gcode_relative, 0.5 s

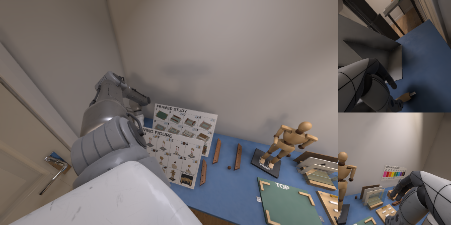R 595 -200 332, 47 23 -85, 87 -30 40, 42, tips 14 21 134, 26 79 135, 7 80 135, -11 44 71. L 252 683 54, 13 -6 -99, 41 91 0, 15, tips 15 -29 134, 16 -73 136, 7 -47 81, -11 -44 71. Base. Head 57 42. Camera 100 72 803, 40 62 -67, 84 -55 0

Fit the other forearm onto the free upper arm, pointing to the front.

T1 G91 G1 X0.0 Y0.0 Z0.0 A0.0 B0.0 C0.0 S42.0
T2 G91 G1 X2.7 Y-2.8 Z-34.9 A0.0 B0.0 C0.0 S14.5
